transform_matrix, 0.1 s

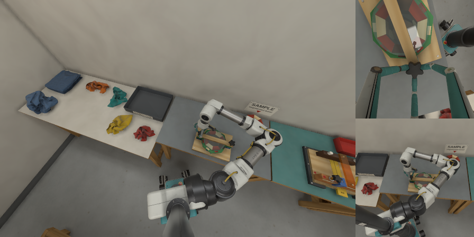R 402 -269 133, 0 0 -100, -18 98 0, 31, tips 0 -22 198, 19 11 198, -20 11 198. Base. Camera 53 -23 1044, 49 -9 -87, -19 -98 0
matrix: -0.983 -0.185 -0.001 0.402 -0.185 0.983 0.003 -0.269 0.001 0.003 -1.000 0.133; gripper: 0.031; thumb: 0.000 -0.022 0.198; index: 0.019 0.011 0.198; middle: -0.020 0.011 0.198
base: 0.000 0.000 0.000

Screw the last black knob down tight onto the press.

matrix: -0.935 0.356 0.000 0.403 0.356 0.935 0.004 -0.271 0.002 0.003 -1.000 0.132; gripper: 0.017; thumb: -0.001 -0.005 0.193; index: -0.006 0.000 0.189; middle: 0.006 -0.006 0.188
